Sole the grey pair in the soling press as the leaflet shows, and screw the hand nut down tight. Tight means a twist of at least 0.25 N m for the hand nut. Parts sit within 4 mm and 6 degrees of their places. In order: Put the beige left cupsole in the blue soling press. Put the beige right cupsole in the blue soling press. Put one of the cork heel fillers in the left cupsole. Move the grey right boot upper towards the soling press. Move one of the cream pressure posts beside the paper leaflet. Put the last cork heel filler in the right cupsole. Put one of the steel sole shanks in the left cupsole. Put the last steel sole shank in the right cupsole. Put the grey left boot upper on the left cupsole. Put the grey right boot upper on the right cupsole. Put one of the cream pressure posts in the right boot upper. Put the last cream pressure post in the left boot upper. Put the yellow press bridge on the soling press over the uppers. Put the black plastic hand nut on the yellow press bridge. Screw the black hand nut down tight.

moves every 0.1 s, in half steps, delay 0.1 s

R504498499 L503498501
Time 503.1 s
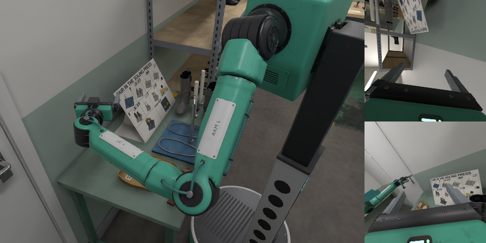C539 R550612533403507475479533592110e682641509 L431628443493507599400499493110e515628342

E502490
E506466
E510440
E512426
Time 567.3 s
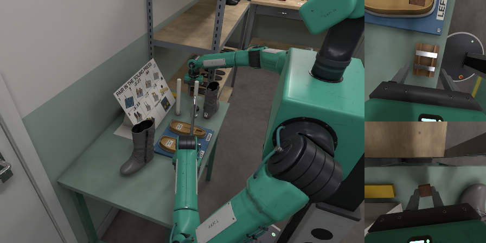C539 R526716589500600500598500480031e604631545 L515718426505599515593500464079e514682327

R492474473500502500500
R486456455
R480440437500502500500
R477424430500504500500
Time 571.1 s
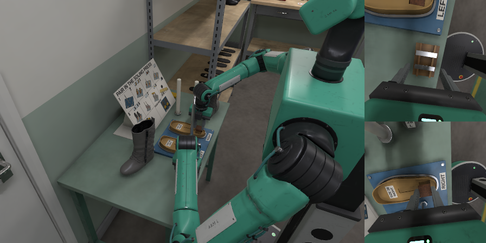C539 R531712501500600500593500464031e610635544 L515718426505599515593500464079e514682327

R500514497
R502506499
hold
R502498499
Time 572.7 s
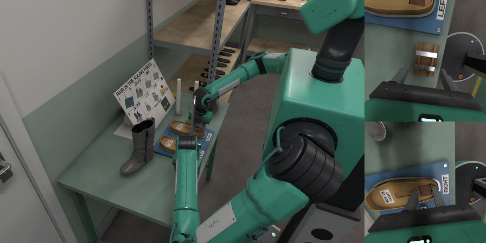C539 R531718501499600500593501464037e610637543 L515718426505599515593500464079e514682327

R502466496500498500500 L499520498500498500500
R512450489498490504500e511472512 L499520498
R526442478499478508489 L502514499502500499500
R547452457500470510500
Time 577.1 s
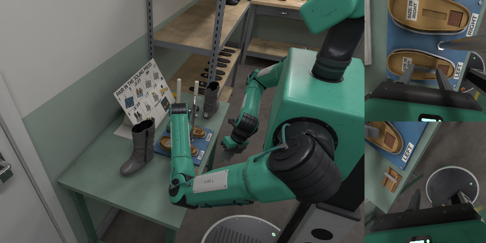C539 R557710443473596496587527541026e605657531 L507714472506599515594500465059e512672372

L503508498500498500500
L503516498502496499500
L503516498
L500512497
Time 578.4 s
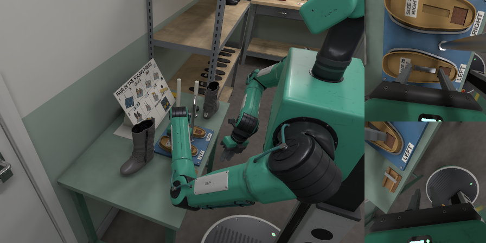C539 R557710443473596496587527541026e605657531 L507718472506599516594500467067e513673372

hold
hold
L502484499
L499466496
L494452482501500504500
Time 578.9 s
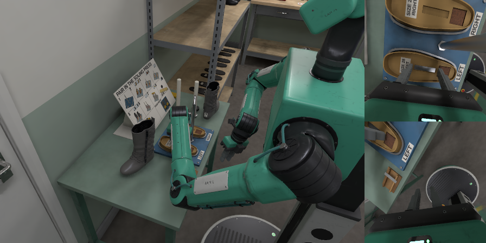C539 R557710443473596496587526541026e605657531 L507716472506599516594500467067e513673372

L489450463500500507500
L480464434500498510500
R498498497500500500540 L472480411501498512500
R485496494498508497540 L470492397501498512500
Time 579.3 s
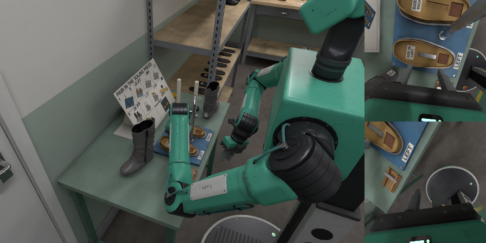C539 R557710443473596496587527541026e605657531 L503707462499599516594506468067e509673365

R468496491497516492540 L470496397502498509500
R453494491497524490523 L468502399500498510500
R440492487496530488500e443518475 L468508399500498510500
R435492487496534488500e441518472 L469508400501498512500
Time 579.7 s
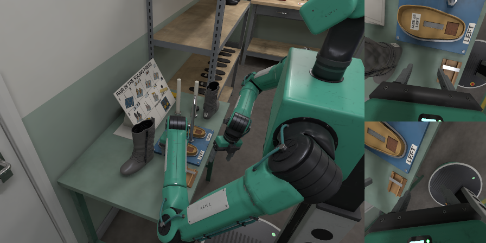C539 R549709442478597497594522527080e600660528 L496707440491598517594514469067e505675343

R435492487496534488500e443520468 L469508400501498512500
R435494487496534488500e445520464 L469508400501498512500
R434498485498534487500e447520460 L469508400500500510500
R434508485499536488500e450520457 L469504403500500510500
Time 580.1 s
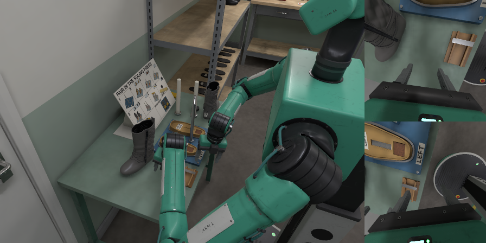C539 R534708439487599498599513501080e587664521 L489709418482597518593523471067e505675321

R435516487499536488500 L473502408502498509500
R443526488499534488500 L478500429502498509500e506476425
R452532489500532490500 L484500449
R471534495501526492500 L493500475500500503500
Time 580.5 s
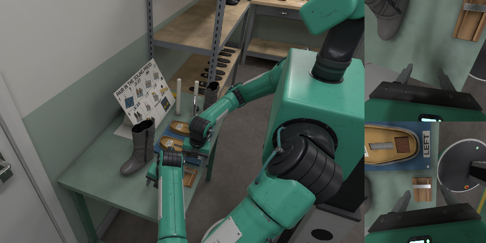C539 R520712436496600499597503475080e578669512 L483709401475595519591529471067e507669300

R489530498501518494500
R501518502 L503498500
R503504500500502500500
hold
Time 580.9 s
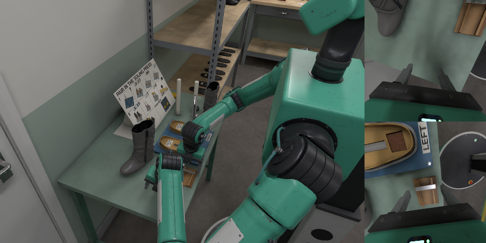C539 R517718436500600500593500464080e576672507 L483710399475595519591530471067e507668297

hold
hold
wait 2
R503498500 L502498503
hold
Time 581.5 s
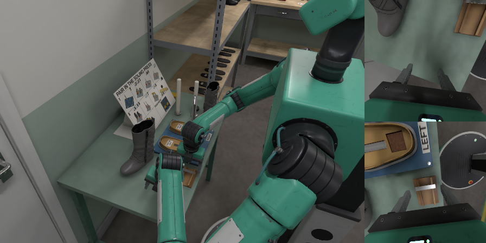C539 R517718436500600500593500464080e576672507 L483710399475595519591530471067e507668297

L503500500
hold
hold
R501510502501502502500
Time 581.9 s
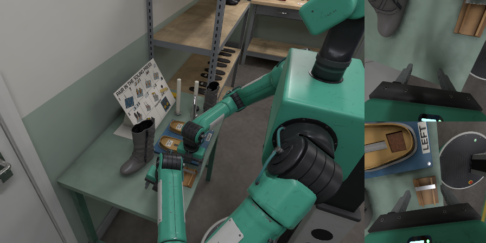C539 R517718436500600500593500464080e576672507 L483710399475595519591530471067e507668297

R501522502503502500500
R503524500
R502516499
R502508499
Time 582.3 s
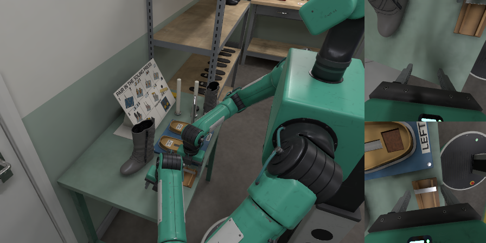C539 R518722436500600501593500464080e577673507 L483710399475595519591530471067e507668297

hold
hold
R501498502500500500460
R501498502500500500460
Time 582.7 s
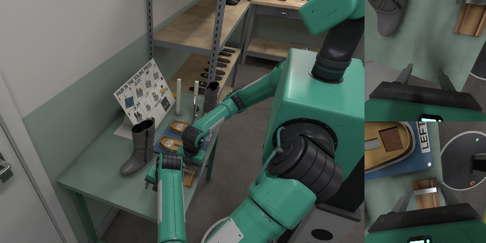C539 R518723436500600501593500464080e577673506 L483710399475595519591530471067e507668297

R501498502500500500460
R502498499500500500490
R502496499500500500490
R502486499500500500490
R501474502
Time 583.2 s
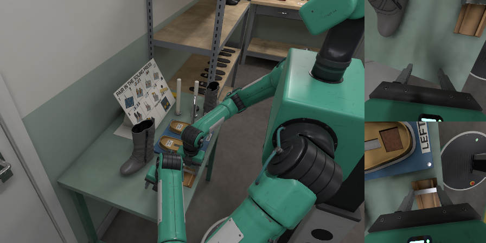C539 R518723436500600501593500464059e577673506 L483710399475595519591530471067e507668297

R501456502
R503446500
R503464500
R502488499
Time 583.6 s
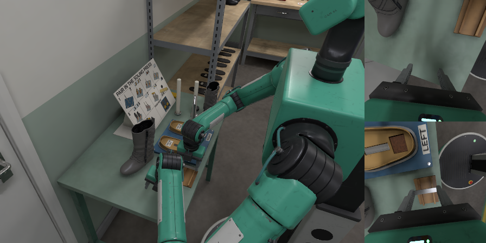C539 R517714436500600501593500464059e575671507 L483710399475595519591530471067e507668297

R502498499
hold
R504498505
R514496519
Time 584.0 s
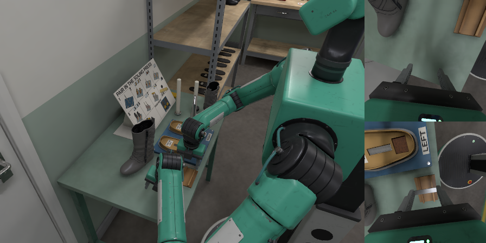C539 R517713436501600501593500464059e575671507 L483710399475595519591530471067e507668297

R527496539
R543496563e553476557
R555492579e569466571
R561490587e580460572
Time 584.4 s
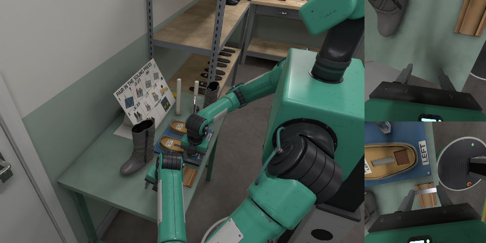C539 R523712444500600501593500464059e582668514 L483710399475595519591530471067e507668297

R561490587500500500500e583454570
R558486589
R553482590
R547476592
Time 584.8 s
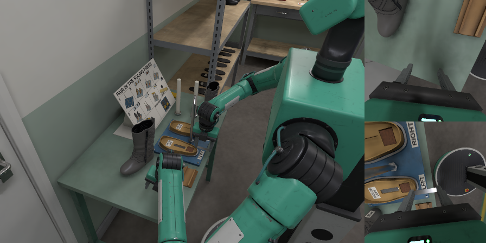C539 R535710464500600501593501464059e600658530 L483710399475595519591530471067e507668297

R540470593
R527462595500498500500
R508456597
R479460591
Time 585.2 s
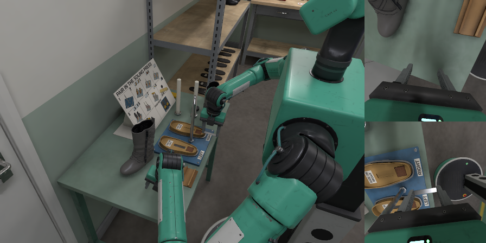C539 R544703484499600501593501464059e617642541 L483710399475595519591530471067e507668297

R452474582
R427504563e462506499
R414532542500500500500e440530487
R417550523e434544480
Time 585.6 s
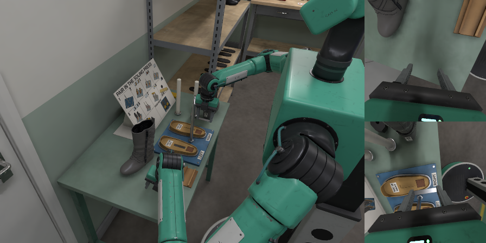C539 R535699502500600500593500465059e617635544 L483710399475595519591530471067e507668297

R429558509
R456556501
R480546497
R495526496
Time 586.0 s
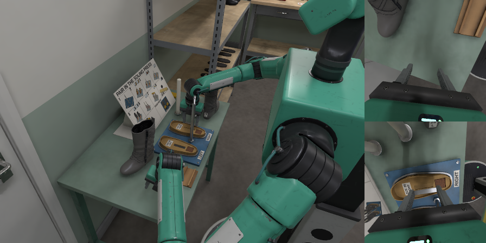C539 R520710506500600500593500464059e606644540 L483710399475595519591530471067e507668297

hold
hold
hold
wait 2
R500498497
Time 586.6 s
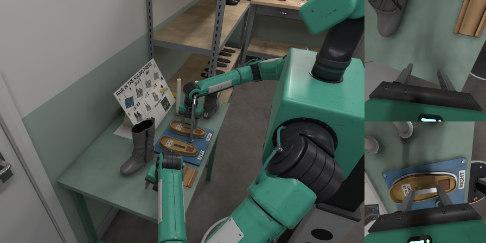C539 R519714506499600500593501464059e605646539 L483710399475595519591530471067e507668297

R499498496
hold
hold
hold
R503508500
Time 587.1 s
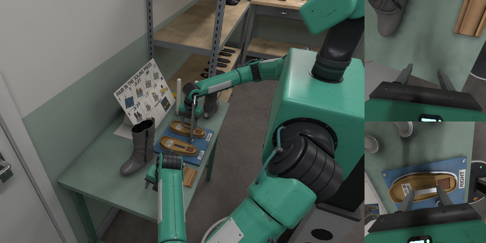C539 R518714506499600500593501464059e605646538 L483710399475595519591530471067e507668297

R503516500
R504518499
R502512499
hold
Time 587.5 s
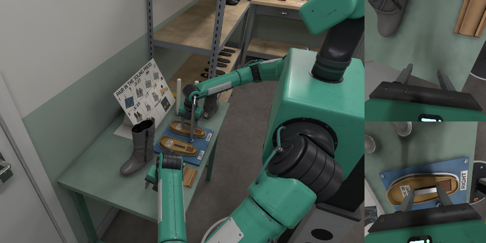C539 R519717506499600500593501464059e605647538 L483710399475595519591530471067e507668297

R502500499
hold
hold
R502498499498500501500
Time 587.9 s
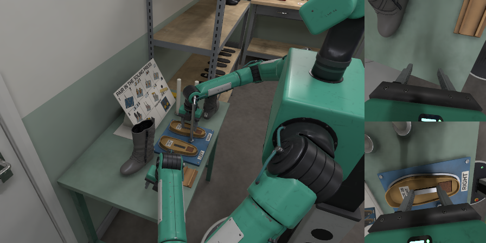C539 R519718506499600500593501464059e605647538 L483710399475595519591530471067e507668297

R502500499498500501510
R502500499498500501508
hold
hold
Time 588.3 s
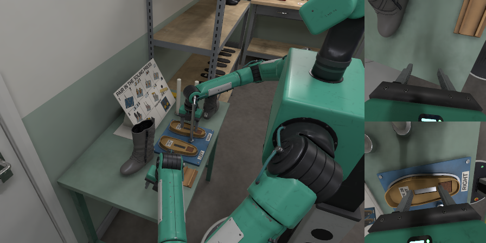C539 R519718506499600499593501464067e605647538 L483710399475595519591530471067e507668297

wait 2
R500482497
R502464499
R501440502503500500500
R505422504504500499500
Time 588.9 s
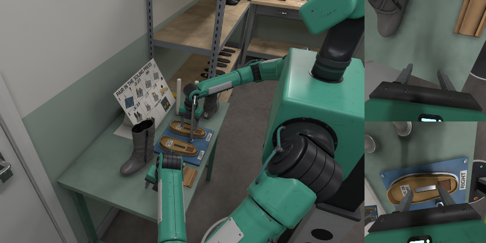C539 R519715506499600499593501464067e606646539 L483710399475595519591530471067e507668297

R520410513506502498500
R537406525506504498523
R553412537506504498500
R562418546506504498500
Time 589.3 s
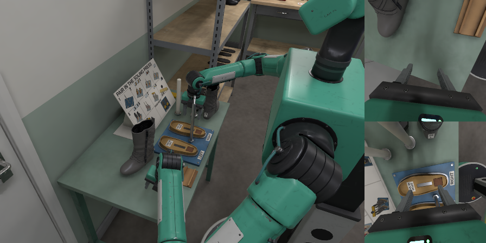C539 R523696509499600503593502463072e609638543 L483710399475595519591530471067e507668297

R563420553508504497500
R558418556508502497500
R553420557506502498500
R551424564506504498500
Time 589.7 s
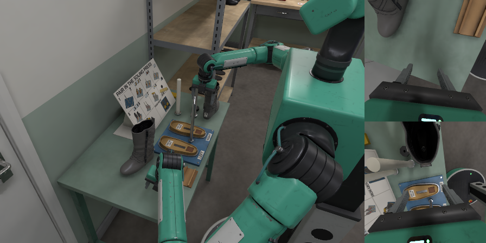C539 R536679520501600508592503461090e622624547 L483710399475595519591530471067e507668297

R550434575508504497500
R546446583508504497500
R539470591506504498500
R532494591506502498500
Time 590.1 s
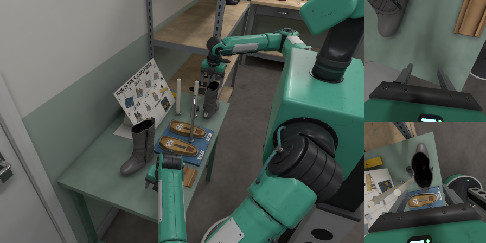C539 R546664536502599513591503459090e636609548 L483710399475595519591530471067e507668297

R522516566
R512528536504502499500
R505520514 L500498497
hold
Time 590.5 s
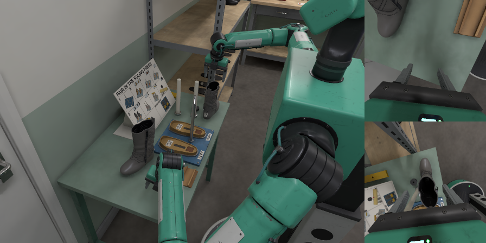C539 R551667551504599516590504457090e642604547 L483710399475595519591530471067e507668297

hold
hold
R501512494
R501526492
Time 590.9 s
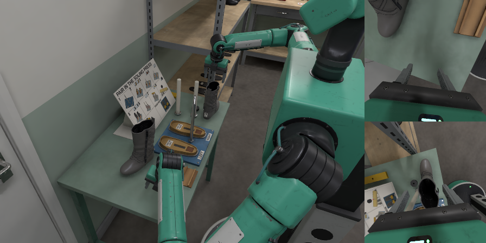C539 R551668552504599517590504457090e642604547 L483710399475595519591530471067e507668297

R502538493
R502542496
R502540496
R502534496
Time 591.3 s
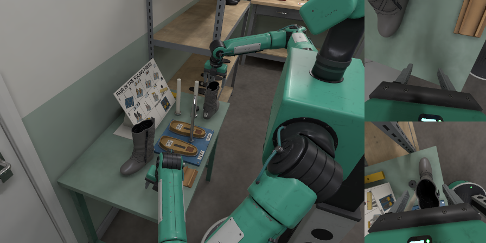C539 R551675551504598517590504457090e641606547 L483710399475595519591530471067e507668297

R500526497
R500518497
R502508496
hold
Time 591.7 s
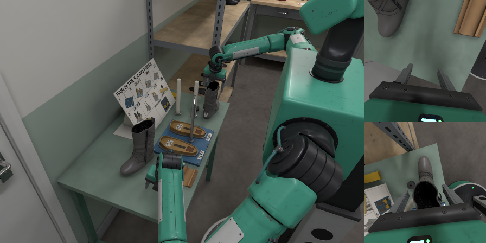C539 R551682551504598517590504457090e640608547 L483710399475595519591530471067e507668297

hold
R502498499500498500460
R502498499500498500460
R500498497500500500460
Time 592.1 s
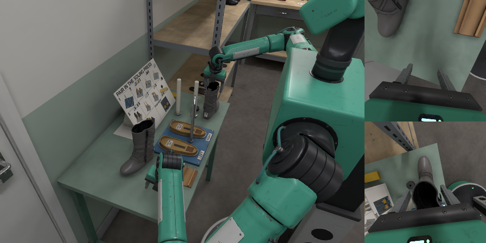C539 R552683551504599517591504458069e640608547 L483710399475595519591530471067e507668297

R500496497500500500477
hold
hold
hold
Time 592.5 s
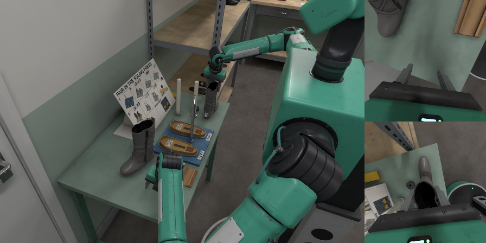C539 R551682551504599517591504458050e640608547 L483710399475595519591530471067e507668297

hold
hold
R502488499
R502474499
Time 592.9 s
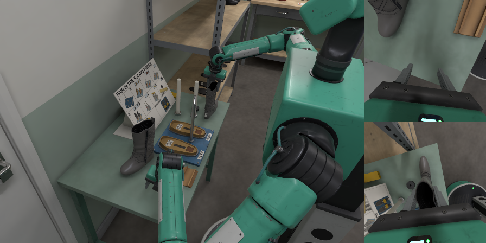C539 R552682551504599517591504458042e640608547 L483710399475595519591530471067e507668297

R500452497
R502442496500502500494
R500458497
hold
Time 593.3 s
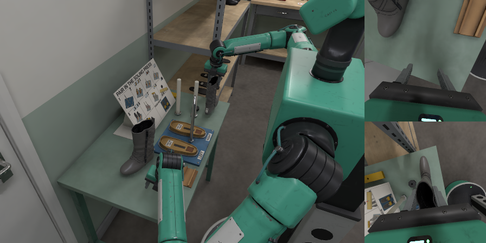C539 R552673551504599516590504457041e641605547 L483710399475595519591530471067e507668297

hold
hold
hold
hold
R501492472500496500500
